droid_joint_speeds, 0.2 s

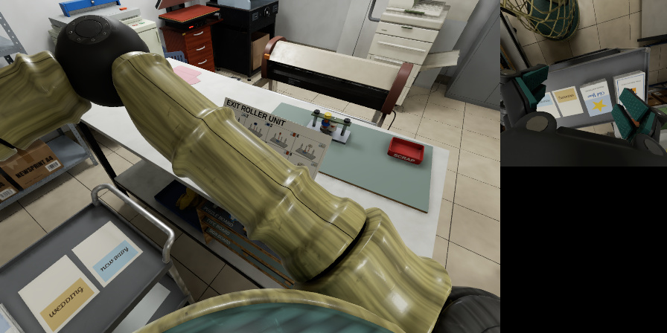R joints 111 -22 87 100 108 76 -60, 307 434 250, 0 0 -100, 0 100 0, 112. Torso joints 816. Base. Head -24 46. Camera 125 -32 726, 64 -29 -72, -41 -91 0

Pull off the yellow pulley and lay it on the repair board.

[0.00, 0.00, 0.00, -0.01, 0.00, 0.00, -0.01, 0.00, 0.000, 0.181, -0.008, -0.49, 0.00, 0.00]
